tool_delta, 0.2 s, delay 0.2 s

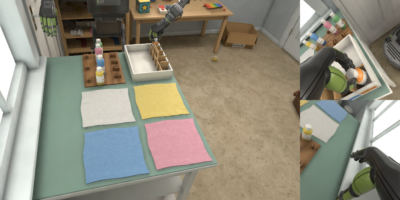R -454 620 1127, 0 100 0, 18 0 -98, 96, tips 15 -12 123, 21 106 124, 4 106 125, -13 107 122, -28 104 102. L 94 773 1352, 0 100 0, 97 0 24, 19, tips 15 -30 124, 23 -64 125, 6 -64 125, -10 -43 55, -22 -42 51. Base. Camera 1682, 5 70 71, 100 -7 0

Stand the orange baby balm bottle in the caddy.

R500500500500500500500t500500500 L500500506500500500485t502481494i498511496m500508497r500500500l500500500 B500500500
